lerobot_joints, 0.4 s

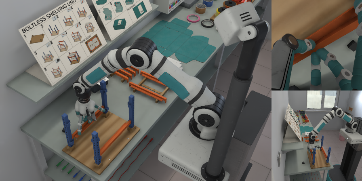R joints -12 51 87 1 41 11, 649 124 103, 1 1 -100, 100 1 1, 5, tips 0 -18 145, 89 -29 145, 5 4 146, -6 4 145, -99 -32 141. Torso joints 825. Base. Camera -199 908 1417, 41 -59 -70, -82 -57 1
{"j1.pos": -11.6, "j2.pos": 51.1, "j3.pos": 87.3, "j4.pos": 0.7, "j5.pos": 41.0, "j6.pos": 10.6, "grip.pos": 3, "thumb_x.pos": 0.0, "thumb_y.pos": -17.5, "thumb_z.pos": 145.0, "index_x.pos": 89.4, "index_y.pos": -28.7, "index_z.pos": 145.0, "middle_x.pos": 5.0, "middle_y.pos": 4.1, "middle_z.pos": 145.5, "ring_x.pos": -5.6, "ring_y.pos": 4.3, "ring_z.pos": 144.8, "little_x.pos": -98.9, "little_y.pos": -32.3, "little_z.pos": 140.7, "t1.pos": 824.5, "forward.pos": 0.0, "left.pos": 0.0, "turn_left.pos": 0.0}

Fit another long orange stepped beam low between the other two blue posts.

{"j1.pos": -11.5, "j2.pos": 51.4, "j3.pos": 87.1, "j4.pos": 0.7, "j5.pos": 41.0, "j6.pos": 10.5, "grip.pos": 0, "thumb_x.pos": 0.0, "thumb_y.pos": -9.5, "thumb_z.pos": 140.5, "index_x.pos": 89.4, "index_y.pos": -28.6, "index_z.pos": 145.0, "middle_x.pos": -1.0, "middle_y.pos": -4.4, "middle_z.pos": 139.0, "ring_x.pos": 0.4, "ring_y.pos": -2.2, "ring_z.pos": 139.3, "little_x.pos": -100.2, "little_y.pos": -32.6, "little_z.pos": 140.1, "t1.pos": 824.4, "forward.pos": 0.1, "left.pos": -0.2, "turn_left.pos": 0.0}
